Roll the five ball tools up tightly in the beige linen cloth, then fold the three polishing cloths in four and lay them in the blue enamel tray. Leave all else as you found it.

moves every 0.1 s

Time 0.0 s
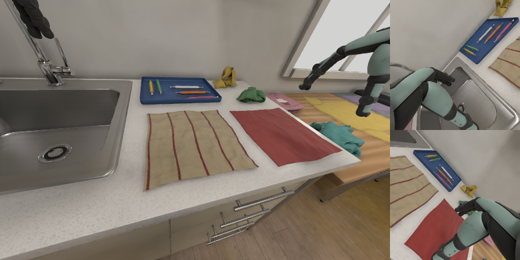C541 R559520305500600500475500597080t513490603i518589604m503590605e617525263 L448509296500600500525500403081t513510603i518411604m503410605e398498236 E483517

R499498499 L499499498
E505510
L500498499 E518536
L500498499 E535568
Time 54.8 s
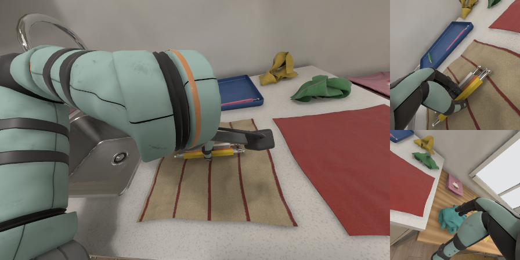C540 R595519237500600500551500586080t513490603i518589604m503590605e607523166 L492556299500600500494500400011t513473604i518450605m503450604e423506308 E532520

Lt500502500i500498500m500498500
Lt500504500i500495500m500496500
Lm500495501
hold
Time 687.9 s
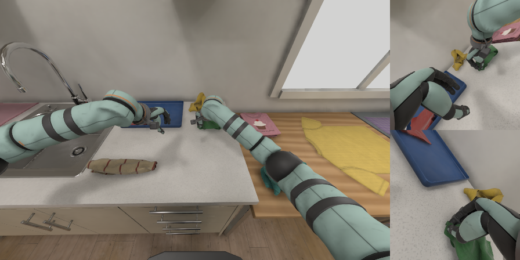C544 R504612377499600503473497596000t513537601i516548604m504546603e559583299 L468585346518598513473517405035t512484605i518437605m503437606e386556288 E500535

hold
Ri497482492
Rt502523488m501494497
Ri496482491
Rm501493497
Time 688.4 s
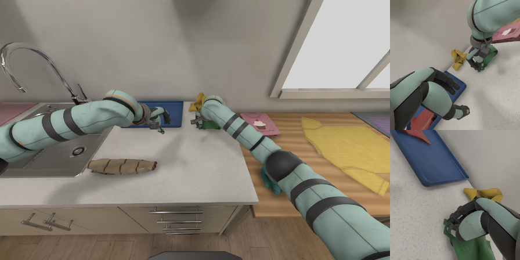C544 R503612377499600503473497596000t514537602i519547605m504545603e559583300 L468584346518598513473517405035t512484605i518437605m503437606e386556288 E500535

hold
Rt502523487i497481491
hold
R501500499 L500498499501500500500
R501496499 L500496498
R501491499t503524487 L499494497502500500500
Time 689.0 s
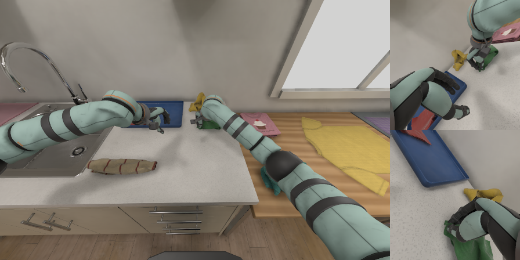C544 R503612377499600503472497596000t513537602i518547605m504545604e559583299 L468584346518597513473518405035t512484605i518437605m503437606e386556288 E500535

R501488499i499480490 L499494496503500499500
R502484497501501500500 L499494496
R504477495502502501500m500492496 L499494496502500500500
R505473495503502501500i499479490 L500494496502500500500
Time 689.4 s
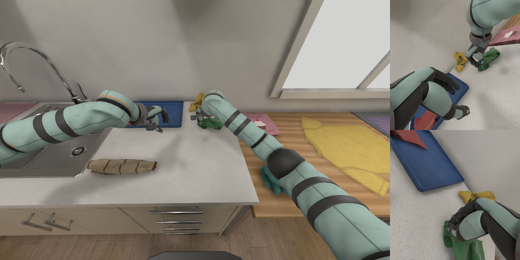C544 R504604376499600504474496596000t513538602i517547605m503545604e561581300 L467582345519597517473522406035t512484605i518437605m503437606e384555286 E500535

R505472495504502501500 L500495496502500499500
R505472496504503501500t504524486 L499495497502500499500
R505472496503503501500t503525486 L499494497502500500500
R505472495503503501500 L500494496502500500500
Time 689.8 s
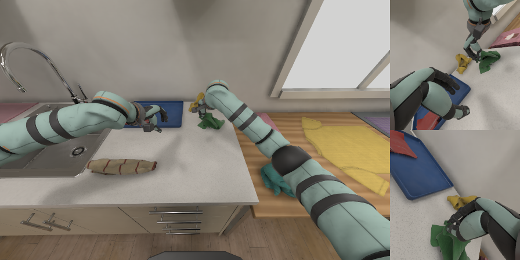C544 R506594375498600509477491597000t514537603i518547605m502544604e563578301 L466580344520596519474524407035t512484605i518437605m503437606e383555285 E500535

R505472495504503501500 L500494496502500499500
R506472493504503500500m502492496 L499495497502500499500
R507471488504502500500 L499495497502500500500
R508470484504502501500 L499495496502500500500
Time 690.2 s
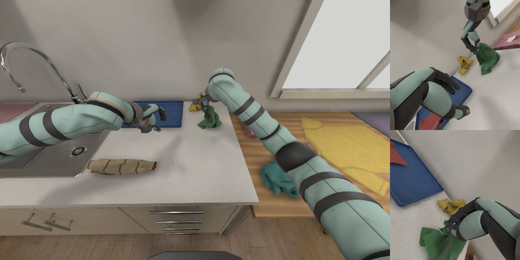C544 R508580372498599516482484597000t514538603i518547605m504545604e566575301 L466578343521595523474528408035t512484605i518437605m503437606e382554283 E500535

R509470483504503501500 L499494496502500500500
R509470484504503500500 L500494496502500499500
R508470484504503501500 L500495497502500499500
R508470484504503501500 L499495497502500500500
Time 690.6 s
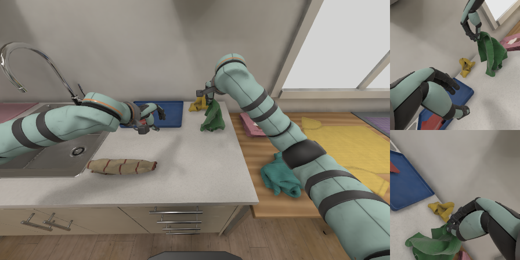C544 R512567365497597523487477596000t514538603i518547605m504545604e569573302 L465576342522594525474531408035t512484605i518437605m503437606e380554282 E500535

R508470484504503500500 L499494497503500500500
R509470484504503500500 L499494496
R509470484504502501500 L499495496502500499500
R507471483504502501500 L500494497502500499500
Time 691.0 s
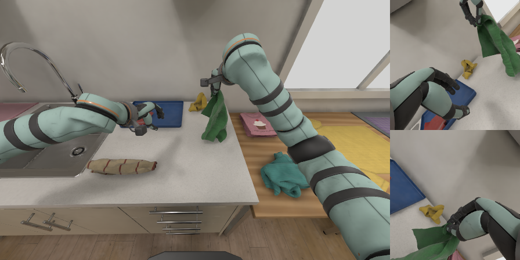C544 R515554359497596529491471595000t514538603i518547605m504545604e571568302 L464575341523593529474534410035t512484605i518437605m503437606e379553281 E500535

R506473483504503500500 L500494497502500500500
R505475483503503500500 L499494496502500500500
R505476483503503500500 L499495496502500499500
R505475483503503500500 L499495497502500499500
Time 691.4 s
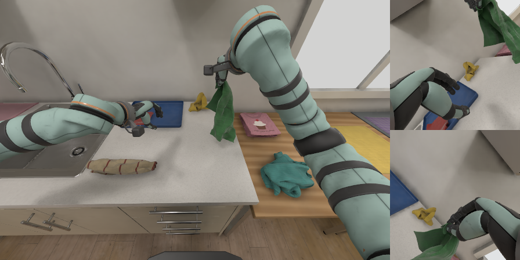C544 R517543352498594535495465594000t514538603i518547605m504545604e573561303 L464573340524592531475537411035t512484605i518437605m503437606e378553280 E500535

R505475483503503500500e511472499 L499495497502500500500
R505475482503503500500e519463496 L499495496502500500500
R505475482503502500500e520460493 L500494496502500499500
R505476482503502500500 L500494496502500499500
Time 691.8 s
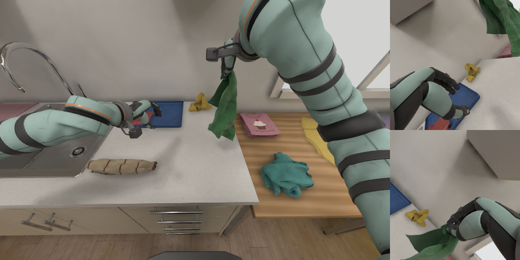C544 R519533345500592540499460592000t514538603i518547605m504545604e580545301 L463571339524591534475540412035t512484605i518437605m503437606e377552278 E500535

R505475482503503501500e511466491 L499494497503500500500
R504481487e510472491 L499496497
R502490494e503488496 L500497498
R501496498500500500500
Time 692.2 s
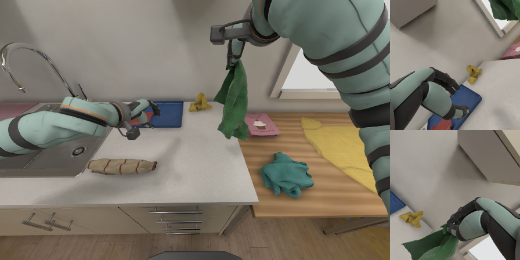C544 R520526340501591542501458591000t514538603i518547605m504545604e584534298 L462570339525590537475542413035t512484605i518437605m503437606e376552278 E500535

R501499499
hold
hold
hold
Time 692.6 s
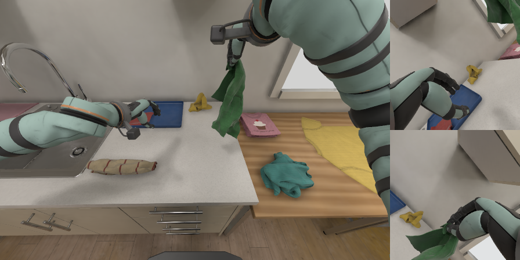C544 R521526340501591542501458591000t514538603i518547605m504545604e584534298 L462570339525590536475542413035t512484605i518437605m503437606e376552277 E500535

L501498498
hold
hold
hold
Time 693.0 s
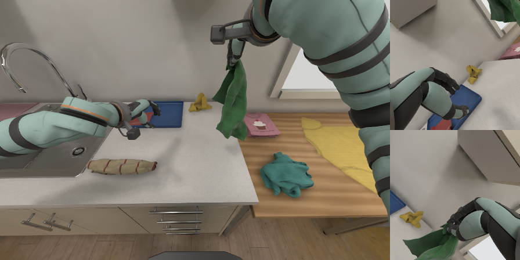C544 R520526340501591542501458591000t514538603i518547605m504545604e584534298 L463570339525590536475542413035t512484605i518437605m503437606e376552278 E500535

hold
hold
hold
hold
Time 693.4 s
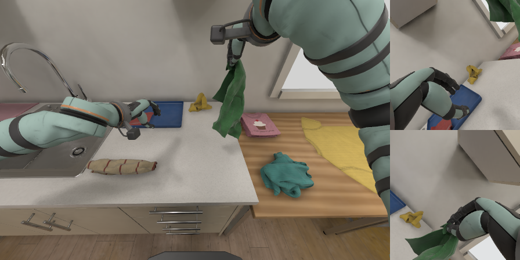C544 R520526340501591542501458591000t514538603i518547605m504545604e584534298 L463570339525590536475542413035t512484605i518437605m503437606e376552278 E500535

hold
hold
hold
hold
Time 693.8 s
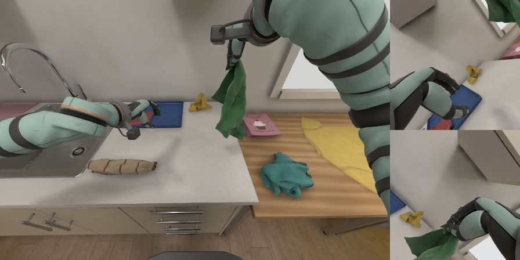C544 R520526340501591542501458591000t514538603i518547605m504545604e584534298 L463570339525590536475542413035t512484605i518437605m503437606e376552278 E500535

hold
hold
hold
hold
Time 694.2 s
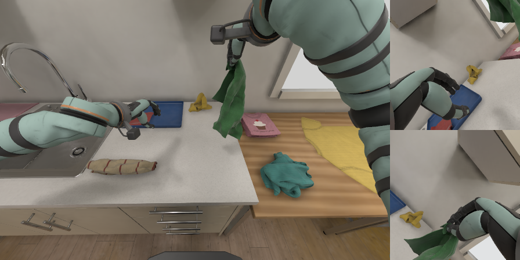C544 R520526340501591542501458591000t514538603i518547605m504545604e584534298 L463570339525590536475542413035t512484605i518437605m503437606e376552278 E500535

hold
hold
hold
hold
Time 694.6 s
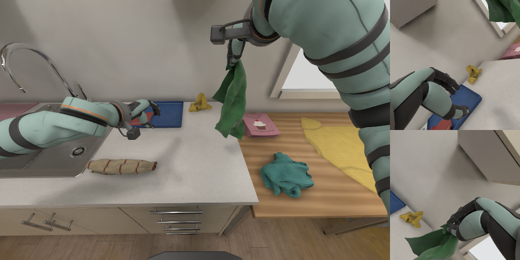C544 R520526340501591542501458591000t514538603i518547605m504545604e584534298 L463570339525590536475542413035t512484605i518437605m503437606e376552278 E500535

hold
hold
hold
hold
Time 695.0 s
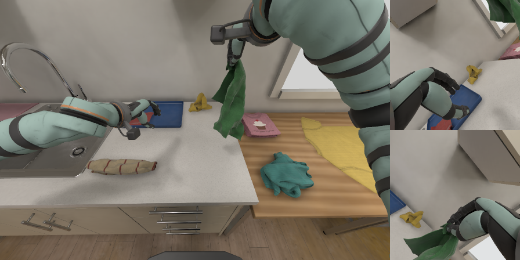C544 R520526340501591542501458591000t514538603i518547605m504545604e584534298 L463570339525590536475542413035t512484605i518437605m503437606e376552278 E500535

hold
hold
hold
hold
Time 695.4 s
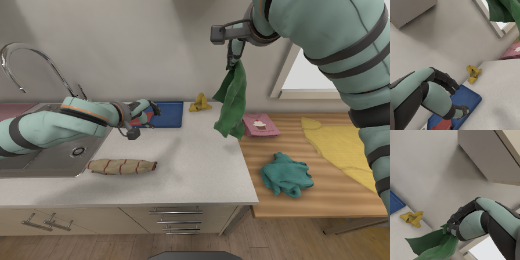C544 R520526340501591542501458591000t514538603i518547605m504545604e584534298 L463570339525590536475542413035t512484605i518437605m503437606e376552278 E500535

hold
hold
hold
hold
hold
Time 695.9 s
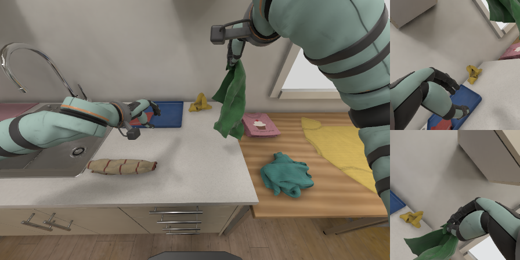C544 R520526340501591542501458591000t514538603i518547605m504545604e584534298 L463570339525590536475542413035t512484605i518437605m503437606e376552278 E500535

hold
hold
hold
L509492500498500495500
L517486501497500491500
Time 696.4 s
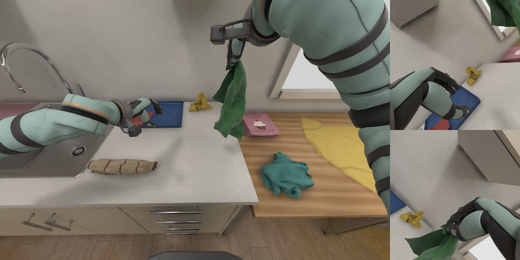C544 R521526340501591542501458591000t514538603i518547605m504545604e584534298 L465568339529589535477542412035t512484605i518437605m503437606e377552279 E500535

L519485501496500490500
L519484501496500489500
L518484501496500489500
L518485500496500489500
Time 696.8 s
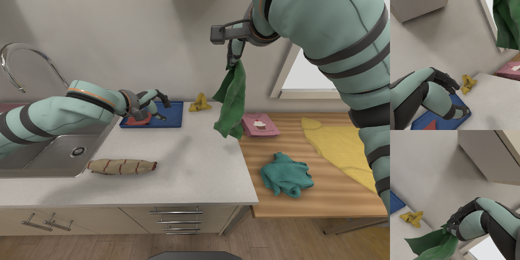C544 R520526340501591542501458591000t514538603i518547605m504545604e584534298 L473562339542586529483539409035t512484605i518437605m503437606e381552284 E500535

L519485500496500489500
L519485501497500489500
L519484501497500490500
L519484501496500490500
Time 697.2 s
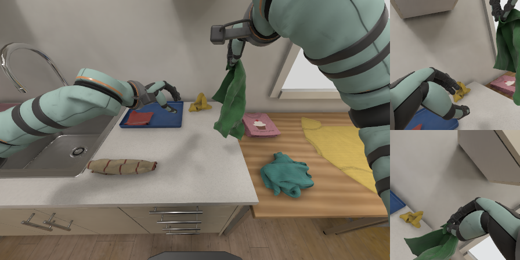C544 R520526340501591542501458591000t514538603i518547605m504545604e584534298 L481556340555580524489536407035t512484605i518437605m503437606e386553289 E500535

L518485501496500489500
L518485501496500489500
L518485500496500489500
L519485500497500489500t500501500
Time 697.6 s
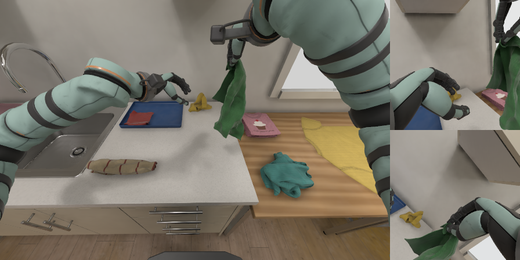C544 R520526340501591542501458591000t514538603i518547605m504545604e584534298 L491549341569570518495530405035t512484605i518437605m503437606e392553293 E500535

L519485501497500489500
L517486501496500490500
L510491500498500494500
hold
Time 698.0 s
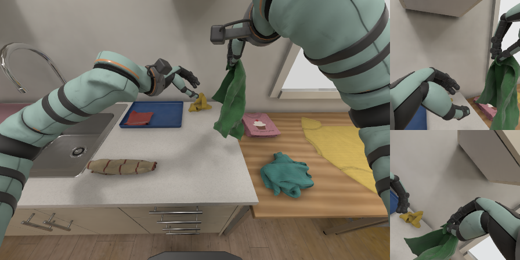C544 R520526340501591542501458591000t514538603i518547605m504545604e584534298 L497544341577562515499526403035t512485605i518437605m503437606e397554296 E500535

L500499498
L500499498
hold
hold
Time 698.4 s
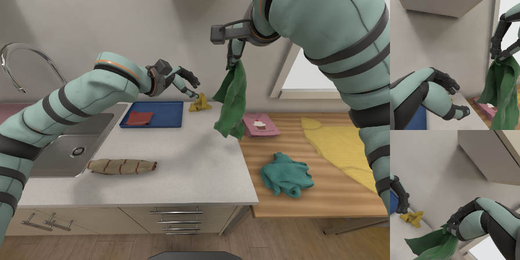C544 R520526340501591542501458591000t514538603i518547605m504545604e584534298 L497544341577562516499526403035t512485605i518437605m503437606e397555297 E500535

hold
hold
hold
hold
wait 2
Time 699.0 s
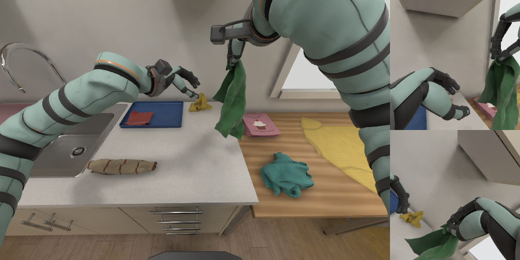C544 R520526340501591542501458591000t514538603i518547605m504545604e584534298 L497544341577562516499526403035t512485605i518437605m503437606e397555297 E500535

hold
hold
hold
hold
L505499500498501497500t500498500i500501500m500501500
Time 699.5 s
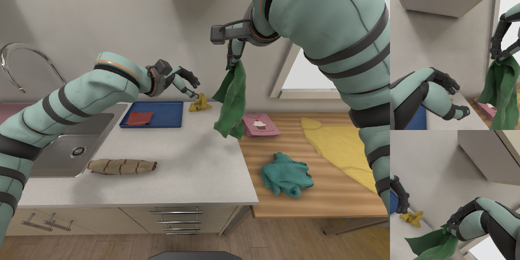C544 R520526340501591542501458591000t514538603i518547605m504545604e584534298 L497544341577562515499526403035t512485605i518437605m503437606e397555297 E500535

L510501502497501495500t500497500i500503500m500503500
L512502504496501495500t501495499m500502499
L512501504496501494500t500497500m500503500
L512501502497501494500t500496500i500502500m500502500
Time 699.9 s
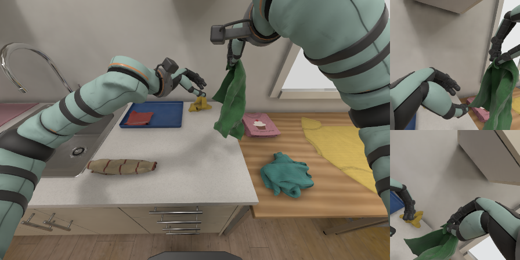C544 R520526340501591542501458591000t514538603i518547605m504545604e584534298 L503545343583555510499520402028t513481605i518440605m503440605e401558298 E500535

L511501502497501495500t501491498i499506499m500503499
L509502501498501496500t500497500i500502500m500501500
L508503500t500502500
L508503500
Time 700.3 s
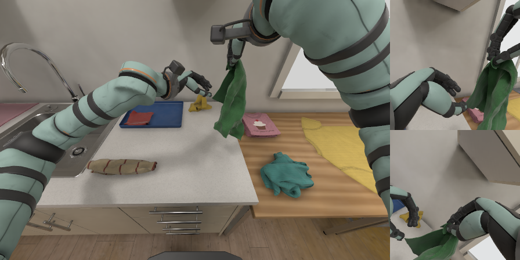C544 R520526340501591542501458591000t514538603i518547605m504545604e584534298 L507547344585552508499517402023t513478604i518442605m503441605e405561300 E500535

L508503499i500499500
L508504499
L508504500
L508504500
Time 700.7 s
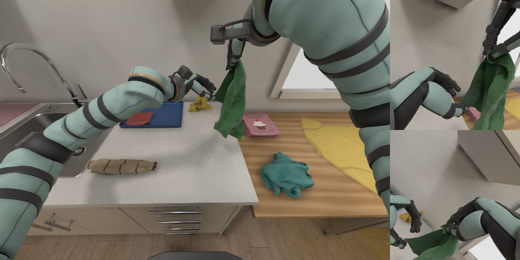C544 R520526340501591542501458591000t514538603i518547605m504545604e584534298 L511549344585552508498517402026t513480604i518442605m503441605e408563301 E500535

L508503499
L508503499
L507503499
L504501499
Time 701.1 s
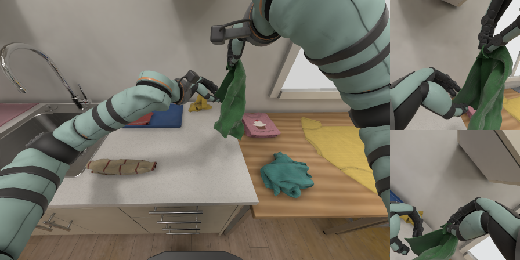C544 R520526340501591542501458591000t514538603i518547605m504545604e584534298 L514551344585552508499517402026t513480604i518442605m503441605e411564302 E500535

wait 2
Lt500498500i500502500m500503500
Lt500495499i500503499m500502499
L500499499t500498500i500502500m500502500
Lt500496499i500503499m500502499
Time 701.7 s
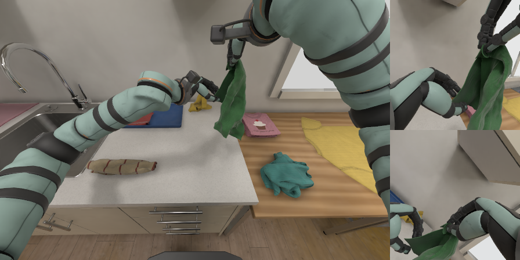C544 R520526340501591542501458591000t514538603i518547605m504545604e584534298 L514551344585552508499517402020t513477604i518444605m503443605e411564302 E500535

Lt501490498i499506499m500504499
Lt500499500i499500500m500501500
Lt501492498i500505499m500503499
Lt499504501i501498501m500499501
Lt500494499i500504499m500502500
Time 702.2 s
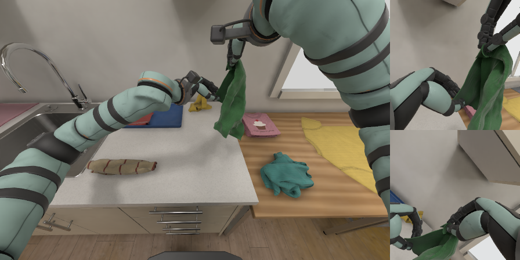C544 R520526340501591542501458591000t514538603i518547605m504545604e584534298 L514551344585552508499517402012t513471603i518448604m503446605e411564302 E500535

Lt499504502i500498501m500500501
Lt500501500i500500501
Lt501492498i500506499m500504499
Lt500502500i500501500m500501500
Lt500494498i500504498m500502499
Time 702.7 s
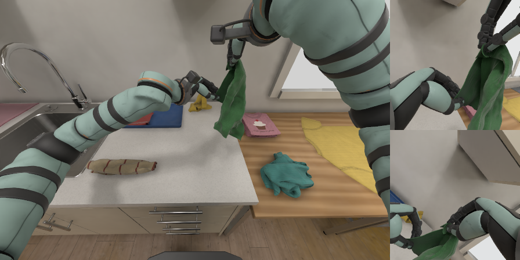C544 R520526340501591542501458591000t514538603i518547605m504545604e584534298 L514551344585552508499517402005t513468603i518451604m503449605e411564302 E500535

Lt499505502i500498501m500500501
Lt500500501i500501500m500501500
Lt500504502i500498502m500501501
Lt500498500i500501500m500501500
Lt501487495i500508497m500505498
Lt500496500i500504500m500504500
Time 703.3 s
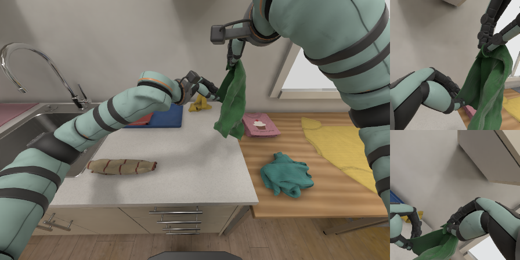C544 R520526340501591542501458591000t514538603i518547605m504545604e584534298 L514551344585552508499517402002t513467603i518453604m503451605e411564302 E500535

Li500502501m500504500
Lt500505502i500497501m500503501
Lm500504501
Lm500504500
